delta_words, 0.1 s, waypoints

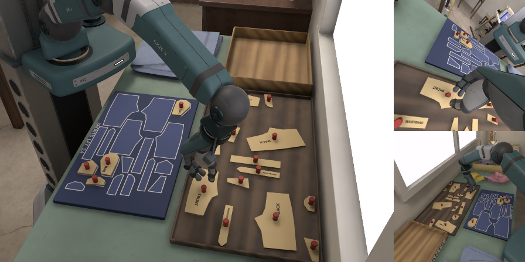R 20 678 592, 27 96 -11, -77 28 57, 16, tips 15 31 124, 24 62 125, 6 62 125. Base. Camera 738, 0 67 74, 100 0 0

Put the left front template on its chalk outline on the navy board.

R left 5 down 10 near 5 tipaway 0 open 1t500500500i500500500m500500499 B500500500
